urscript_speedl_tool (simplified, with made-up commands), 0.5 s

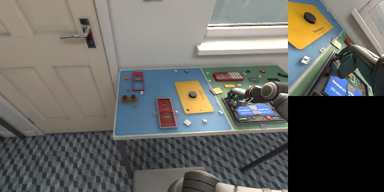R 404 512 413, 0 100 0, -6 0 100, 7, tips 14 25 91, 15 51 91, 5 36 55. Base. Head -3 48. Camera 1326, 0 74 67, 100 0 0

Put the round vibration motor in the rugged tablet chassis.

speedl(in_tool([0.112, 0.081, -0.055, 0.00, 0.00, 0.23]), a=5)
rq_move(234)
set_thumb([0.000, 0.002, -0.002])
set_index([0.001, 0.002, 0.000])
set_middle([0.000, 0.002, 0.014])
set_base([0.000, 0.000, 0.000])
set_head([0.00, 0.00])
